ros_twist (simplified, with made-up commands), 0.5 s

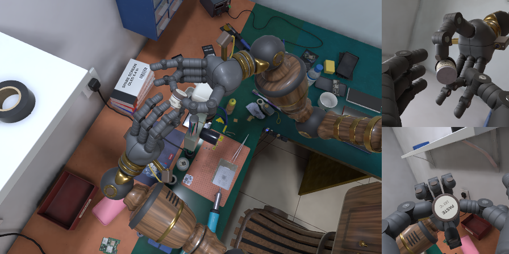R 603 -107 499, 56 83 4, 81 -54 -23, 27, tips 0 -23 129, 23 78 145, 0 22 130, -23 77 145. L 603 -91 481, -27 -74 61, -25 -56 -79, 51, tips 0 34 145, 23 -31 146, 0 -34 147, -23 -32 146. Camera 490 107 954, 12 -34 -93, -91 -42 4

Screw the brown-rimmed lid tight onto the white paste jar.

right_twist: {linear: {x: -0.007, y: -0.023, z: 0.017}, angular: {x: 0.00, y: 0.00, z: 0.00}}
right_gripper: {position: 0.012}
right_thumb: {thumb_x: 0.000, thumb_y: 0.000, thumb_z: 0.000}
right_index: {index_x: 0.000, index_y: 0.001, index_z: -0.002}
right_middle: {middle_x: 0.000, middle_y: 0.000, middle_z: 0.000}
right_ring: {ring_x: 0.000, ring_y: 0.000, ring_z: 0.000}
left_twist: {linear: {x: 0.000, y: 0.000, z: 0.000}, angular: {x: 0.00, y: 0.00, z: 0.00}}
left_gripper: {position: 0.050}
left_thumb: {thumb_x: 0.000, thumb_y: 0.000, thumb_z: 0.000}
left_index: {index_x: 0.000, index_y: -0.003, index_z: 0.000}
left_middle: {middle_x: 0.000, middle_y: 0.002, middle_z: 0.000}
left_ring: {ring_x: 0.000, ring_y: 0.000, ring_z: 0.000}
